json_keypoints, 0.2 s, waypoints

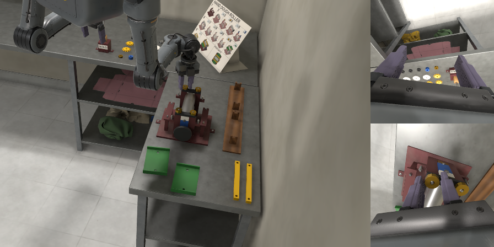R 423 -149 162, 0 0 -100, 88 -47 0, 34. L 285 323 252, 17 3 -99, -19 98 0, 94. Base. Camera -692 -1031 1084, 62 47 -62, 67 -74 10
{"right": {"points": [423.0, -148.9, 282.5, 399.3, -136.1, 162.5, 446.8, -161.4, 162.4]}, "left": {"points": [264.5, 319.6, 370.6, 273.7, 379.1, 252.2, 295.4, 267.2, 252.5]}, "base": [0.0, 0.0, 0.000]}

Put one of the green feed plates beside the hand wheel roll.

{"right": {"points": [423.0, -148.9, 285.0, 394.0, -137.7, 165.0, 452.1, -159.8, 164.9]}, "left": {"points": [264.8, 319.7, 370.5, 273.9, 379.2, 252.1, 295.6, 267.3, 252.4]}, "base": [0.0, -0.1, 0.000]}
